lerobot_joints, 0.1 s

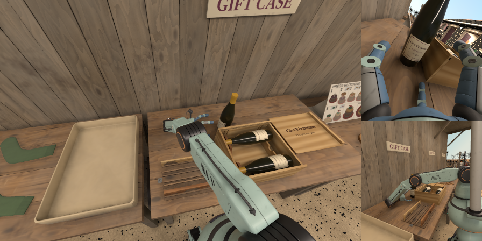R joints -15 88 44 -74 107 -130, 568 -79 884, -14 -99 1, -99 14 0, 140, tips 0 -78 147, 67 39 147, -68 39 146. Torso joints 314. Base. Camera 46 196 1563, 65 -12 -75, -18 -98 0
{"j1.pos": -14.9, "j2.pos": 87.7, "j3.pos": 44.5, "j4.pos": -73.8, "j5.pos": 106.7, "j6.pos": -130.3, "grip.pos": 99, "thumb_x.pos": 0.0, "thumb_y.pos": -77.8, "thumb_z.pos": 146.9, "index_x.pos": 67.5, "index_y.pos": 38.8, "index_z.pos": 146.8, "middle_x.pos": -67.9, "middle_y.pos": 39.4, "middle_z.pos": 146.5, "t1.pos": 313.5, "forward.pos": 0.0, "left.pos": 0.0, "turn_left.pos": 0.0}

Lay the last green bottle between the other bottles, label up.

{"j1.pos": -12.2, "j2.pos": 85.9, "j3.pos": 48.6, "j4.pos": -74.4, "j5.pos": 104.5, "j6.pos": -128.4, "grip.pos": 99, "thumb_x.pos": 0.0, "thumb_y.pos": -78.0, "thumb_z.pos": 146.4, "index_x.pos": 67.2, "index_y.pos": 38.5, "index_z.pos": 146.9, "middle_x.pos": -67.9, "middle_y.pos": 39.3, "middle_z.pos": 146.6, "t1.pos": 313.5, "forward.pos": 0.0, "left.pos": -0.1, "turn_left.pos": 0.0}
